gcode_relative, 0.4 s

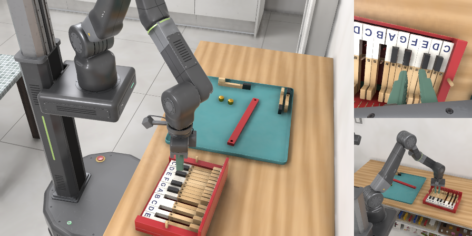R 445 -372 114, 1 0 -100, -15 99 0, 17. Base. Camera 610 -1197 965, -16 76 -63, 98 20 -1

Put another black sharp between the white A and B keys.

G91 G1 X25.4 Y91.2 Z5.1 A-0.2 B0.1 C27.0 S17.2
